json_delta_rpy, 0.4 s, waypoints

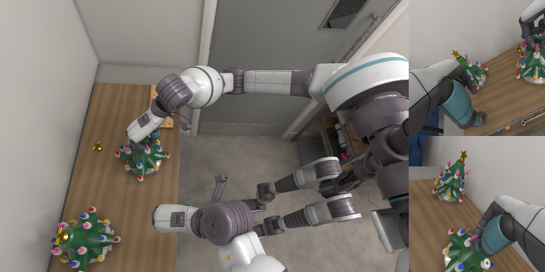R 701 -181 236, 0 0 -100, 95 31 0, 0, tips 21 45 153, 24 73 155, 9 56 79. L 621 82 275, 0 -7 -100, -100 9 -1, 30, tips 22 -23 153, 22 -93 155, 9 -54 93. Base. Camera 614 178 995, -14 -44 -88, -99 12 10

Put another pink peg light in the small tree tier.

{"right": {"position": {"x": 2.6, "y": -0.8, "z": -1.5}, "rotation": {"roll": 0.0, "pitch": 0.1, "yaw": 0.0}, "thumb": {"thumb_x": 1.1, "thumb_y": 9.5, "thumb_z": -2.6}, "index": {"index_x": 1.8, "index_y": -8.9, "index_z": -2.6}, "middle": {"middle_x": 0.0, "middle_y": -0.7, "middle_z": 0.5}}, "left": {"position": {"x": 0.3, "y": 0.6, "z": -0.8}, "rotation": {"roll": 0.0, "pitch": 0.1, "yaw": 0.0}, "thumb": {"thumb_x": -0.1, "thumb_y": 0.5, "thumb_z": 0.0}, "index": {"index_x": -0.1, "index_y": 0.1, "index_z": 0.0}, "middle": {"middle_x": 0.0, "middle_y": -0.1, "middle_z": 0.2}}}
